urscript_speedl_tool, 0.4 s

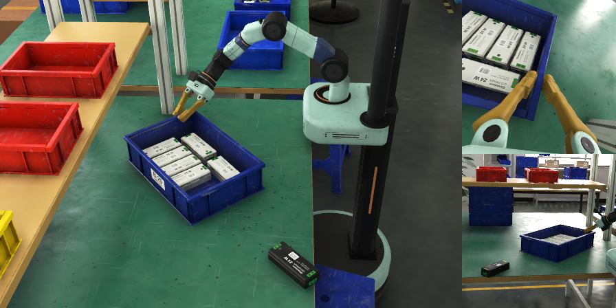R -192 951 1503, -62 58 -53, -65 1 76, 10. Camera 1038, -2 59 80, 100 3 0

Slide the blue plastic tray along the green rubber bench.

speedl(in_tool([-0.005, 0.007, -0.006, 0.01, 0.01, 0.00]), a=5)
rq_move(167)
